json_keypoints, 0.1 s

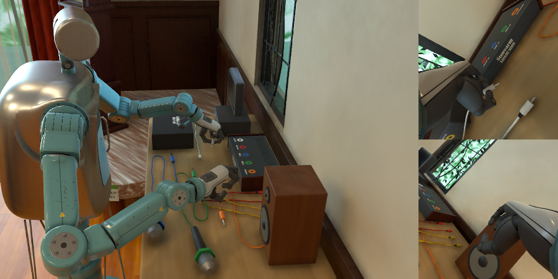R 502 -272 194, 61 29 -74, 67 31 67, 15, tips 17 26 106, 17 68 107, 6 43 74. L 571 269 54, 14 12 -98, -95 30 -10, 0, tips 17 -36 105, 19 -56 107, 6 -44 64. Base. Camera 232 -1222 862, 19 87 -46, 98 -21 1
{"right": {"points": [429.6, -306.8, 283.1, 490.8, -277.9, 182.6, 514.0, -267.0, 205.7], "thumb": [17.3, 26.0, 106.2], "index": [17.5, 67.7, 107.2], "middle": [6.3, 43.4, 74.3]}, "left": {"points": [554.1, 254.0, 172.1, 562.0, 271.8, 53.3, 580.9, 265.8, 55.3], "thumb": [16.9, -36.0, 105.1], "index": [18.8, -56.1, 107.2], "middle": [6.4, -43.6, 63.6]}, "base": [0.0, 0.0, 0.000]}

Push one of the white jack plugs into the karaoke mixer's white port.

{"right": {"points": [429.6, -306.8, 283.1, 490.8, -277.9, 182.5, 514.0, -267.1, 205.7], "thumb": [17.9, 26.6, 105.9], "index": [17.5, 67.9, 107.2], "middle": [6.3, 43.4, 74.2]}, "left": {"points": [552.6, 237.3, 191.0, 576.7, 273.9, 78.9, 594.5, 265.1, 81.6], "thumb": [20.2, -53.8, 94.9], "index": [22.5, -39.1, 95.7], "middle": [6.4, -45.6, 62.6]}}
